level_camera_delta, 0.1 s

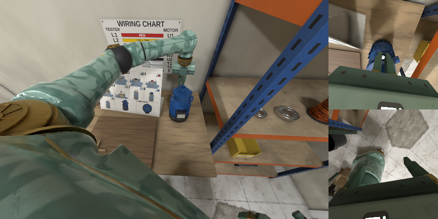R 350 606 -85, 0 100 -1, 73 -1 -68, 110. L 97 381 513, 0 100 0, 99 0 -13, 9. Base. Head 36 50. Camera 593, 0 77 64, 100 0 0

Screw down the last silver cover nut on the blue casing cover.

R500500500 L502499499500538500491 B500500500
